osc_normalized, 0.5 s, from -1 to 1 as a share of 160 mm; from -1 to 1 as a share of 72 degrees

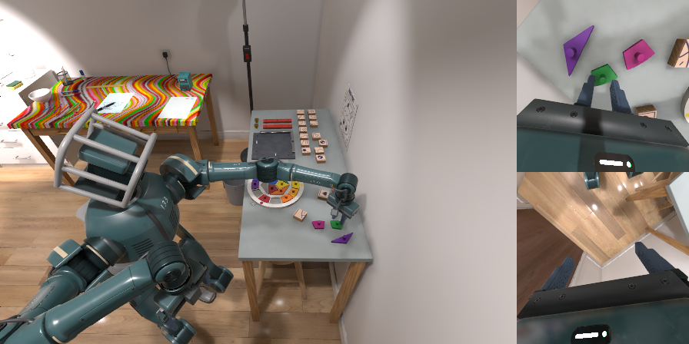R 398 -124 282, 0 0 -100, 0 100 0, 110. L 596 471 50, 0 0 -100, -96 29 0, 28. Base. Camera 697 -232 967, -40 59 -70, 85 53 -4

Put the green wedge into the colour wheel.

[0.000, 0.000, 0.000, 0.000, 0.000, 0.000, -1.00, 0.002, 0.010, -0.143, 0.000, 0.000, 0.000, 0.59, 0.000, 0.000, 0.000]
